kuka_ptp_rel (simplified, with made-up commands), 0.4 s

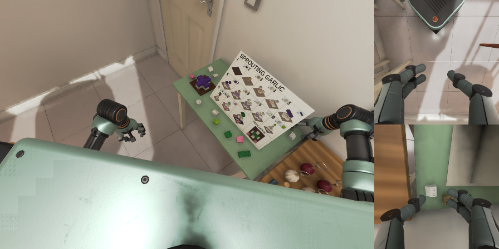R joints 13 39 73 46 -83 -62, 498 -488 820, 14 11 -98, 61 77 18, 42, tips 0 -30 145, 12 29 147, -12 29 147. L joints -18 25 124 24 -103 -34, 318 308 838, 0 0 -100, -67 74 0, 42, tips 0 30 146, 12 -29 147, -12 -28 146. Torso joints 761. Base. Camera 113 11 1501, 43 8 -90, 19 -98 0

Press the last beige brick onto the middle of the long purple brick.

R: PTP_REL {A1 13.06, A2 -7.41, A3 -18.47, A4 -8.39, A5 5.50, A6 -8.77}
R: GRIP(41.9)
L: PTP_REL {A1 -0.12, A2 0.06, A3 0.13, A4 0.02, A5 0.04, A6 0.08}
